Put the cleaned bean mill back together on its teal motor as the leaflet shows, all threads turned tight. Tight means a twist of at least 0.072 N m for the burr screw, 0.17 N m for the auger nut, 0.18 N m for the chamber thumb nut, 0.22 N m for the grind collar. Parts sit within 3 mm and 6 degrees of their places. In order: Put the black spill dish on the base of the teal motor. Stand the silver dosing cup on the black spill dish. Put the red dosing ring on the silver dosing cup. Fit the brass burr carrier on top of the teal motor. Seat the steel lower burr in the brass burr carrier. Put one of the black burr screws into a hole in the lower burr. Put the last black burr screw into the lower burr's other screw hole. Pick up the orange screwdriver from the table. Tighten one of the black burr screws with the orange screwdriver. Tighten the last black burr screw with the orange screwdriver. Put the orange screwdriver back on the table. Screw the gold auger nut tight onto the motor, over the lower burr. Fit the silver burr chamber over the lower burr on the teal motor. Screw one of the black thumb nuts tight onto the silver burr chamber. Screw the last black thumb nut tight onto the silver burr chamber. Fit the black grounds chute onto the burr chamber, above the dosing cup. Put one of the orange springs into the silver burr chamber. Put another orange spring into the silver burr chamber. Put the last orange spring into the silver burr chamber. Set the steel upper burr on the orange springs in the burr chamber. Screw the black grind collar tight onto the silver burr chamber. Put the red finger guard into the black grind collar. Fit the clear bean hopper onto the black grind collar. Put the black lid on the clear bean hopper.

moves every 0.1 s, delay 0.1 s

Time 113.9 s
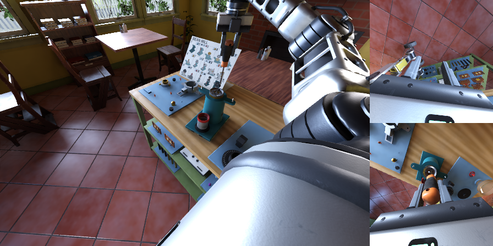C547 R540551391500600500599500489033e573522332 L399585248500600500479500598052e382540179 E458547

R500509500
R500507500
hold
R500503501
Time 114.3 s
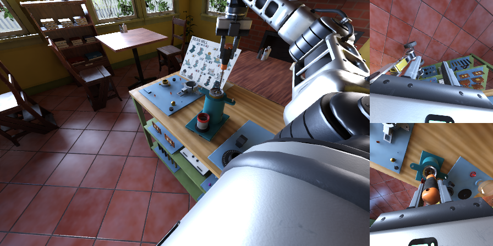C547 R540553391500600499599500489033e573523332 L399585248500600500479500598052e382540179 E458547

hold
hold
R501502501501524500500
R501502501501549500500
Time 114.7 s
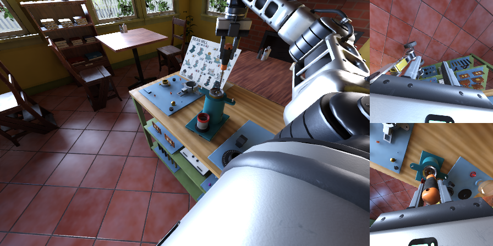C547 R540553391500600500599500484033e573523332 L399585248500600500479500598052e382540179 E458547

R501502501500559500500
R501502500500560500500
R501502500500560500500
R501502500500559499500e501498499
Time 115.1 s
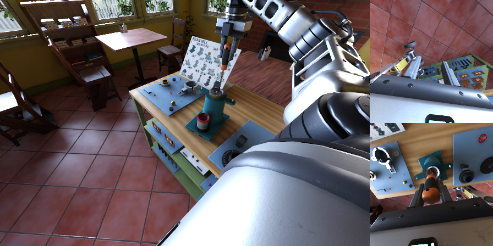C547 R540553391499600500552500415033e574523332 L399585248500600500479500598052e382540179 E458547

R500502500500560499500
R501502500500560499500
R501502500500560500500
R501502500500560500500
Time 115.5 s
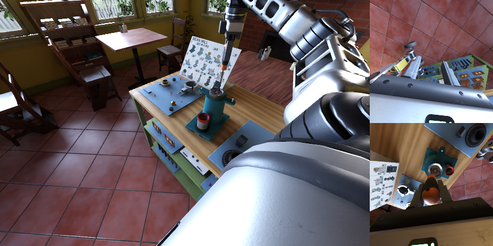C547 R540553391499600500456500410033e574523332 L399585248500600500479500598052e382540179 E458547

R500502500500560499500
R500502500499559499500
R500502500499559500500
R500502500499560500500
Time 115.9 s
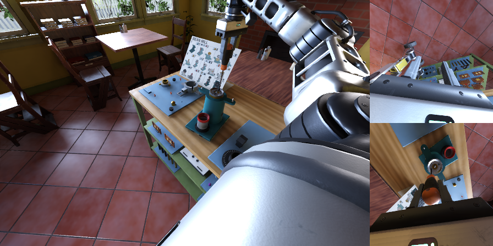C547 R540553391500600501403500477033e574523332 L399585248500600500479500598052e382540179 E458547

R500503500499560500500e500498499
R500503500499560500500
R500503500500560501500
R500503500499559501500
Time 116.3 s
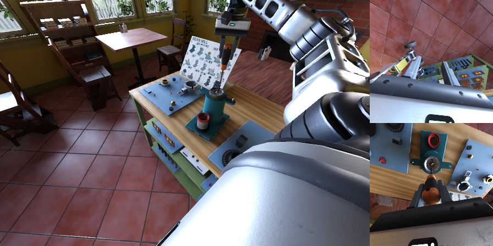C547 R540553391500600501422500562033e574523332 L399584248500600500479500598052e382540179 E458547

R500503501499559501500
R499503501499560500500
R499503501500560500500
R500503501500555501500
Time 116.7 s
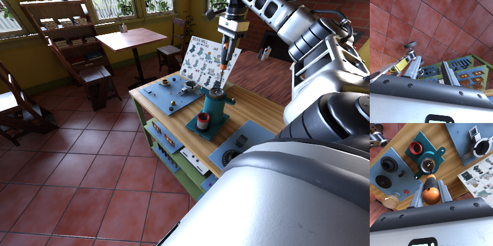C547 R540553391501600500488500599033e573523333 L399584248500600500479500598052e382540179 E458547

R500503501500535501500
R500503501500513501500
hold
hold
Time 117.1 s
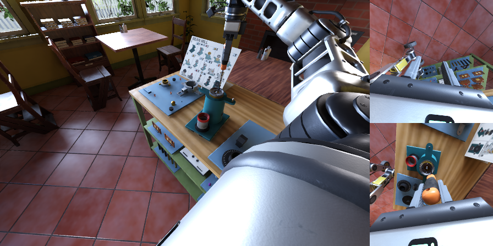C547 R540553391501600500529500596033e573523333 L399584248500600500479500598052e382540179 E458547

R499498501
R499494501500496500500
R499494500500476500500
R500497499501454500500
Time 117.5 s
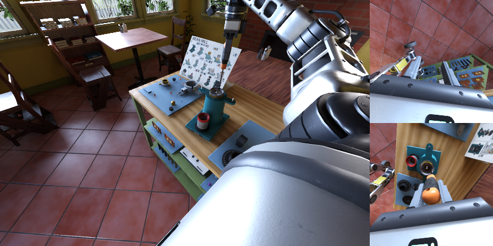C547 R540551391501600500514500599033e572523333 L399584248500600500479500598052e382540179 E458547

R500499499500444500500e503497497
R500500500500442500500
R500500500500442500500
R500500499500442500500
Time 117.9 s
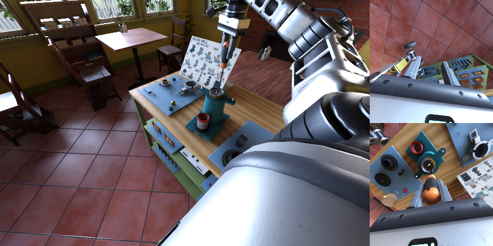C547 R540551391500600500434500575033e573522332 L399584248500600500479500598052e382540179 E458547

R500500499500442500500
R500500499500442500500
R500500500500442500500
R501500500500442500500
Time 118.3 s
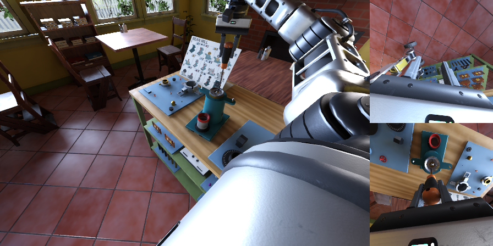C547 R539551391500600500400500508033e573523332 L399584248500600500479500598052e382540179 E458547

R501500500500442500500
R501500499500441500500
R500500500500441500500e500497500
R500500500500442500500
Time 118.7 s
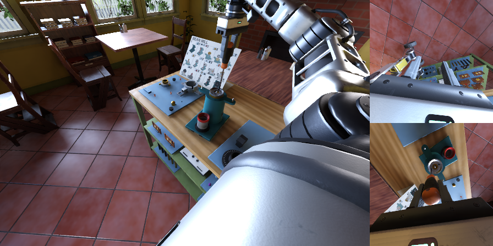C547 R540551390500600500431500428033e573522332 L399584248500600500479500598052e382540179 E458547

R501499500500442500500
R501500500500442500500
R501500501500442500500
R500500501500442500500
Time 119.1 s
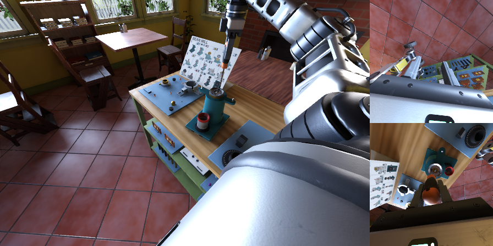C547 R540551391500600500511500401033e573522332 L399584248500600500479500598052e382540179 E458547

R500500500500442499500
R500500500500441499500
R499500500500441500500
R499500501500446500500e501498498
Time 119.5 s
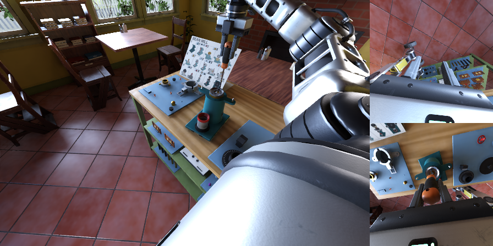C547 R540552391500600500584500446033e573522332 L399584248500600500479500598052e382540179 E458547

R500503501500466500500
R500505500500492500500
R500504500500523500500
R500504499499547501500
